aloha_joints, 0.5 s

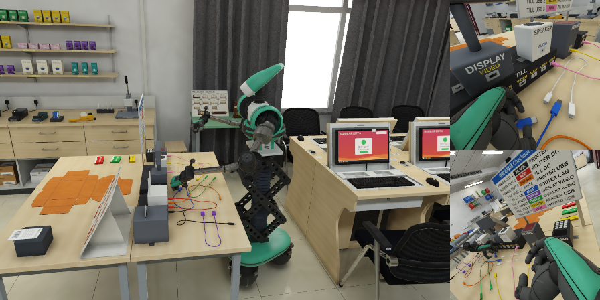R joints -12 44 26 108 112 -71 9, 397 -287 216, -13 91 -40, 99 14 0, 10, tips 17 30 106, 17 65 108, 7 43 74, -10 40 66, -21 39 59. L joints 40 43 -42 67 97 -55 -20, 548 223 21, -23 -47 -86, -91 42 1, 13, tips 18 -27 106, 17 -67 107, 7 -44 75, -10 -40 66, -22 -39 60. Torso joints 299. Base. Camera 590 2022 934, -16 -92 -35, -99 16 3
[0.705, 0.750, -0.729, 1.171, 1.685, -0.953, -0.354, 0.14, 0.018, -0.027, 0.106, 0.017, -0.067, 0.107, 0.007, -0.044, 0.075, -0.010, -0.040, 0.066, -0.022, -0.039, 0.060, -0.207, 0.761, 0.453, 1.880, 1.948, -1.248, 0.150, 0.10, 0.017, 0.030, 0.106, 0.017, 0.065, 0.108, 0.007, 0.043, 0.074, -0.010, 0.040, 0.066, -0.021, 0.039, 0.059, 0.299, 0.000, 0.000, 0.000]

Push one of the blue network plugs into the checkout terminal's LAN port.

[0.688, 0.751, -0.728, 1.180, 1.669, -0.912, -0.318, 0.14, 0.018, -0.027, 0.106, 0.017, -0.067, 0.107, 0.007, -0.044, 0.075, -0.010, -0.040, 0.067, -0.021, -0.039, 0.059, -0.207, 0.761, 0.453, 1.880, 1.948, -1.248, 0.150, 0.10, 0.017, 0.029, 0.106, 0.017, 0.065, 0.108, 0.007, 0.043, 0.074, -0.010, 0.040, 0.066, -0.021, 0.039, 0.059, 0.299, 0.000, 0.000, 0.000]
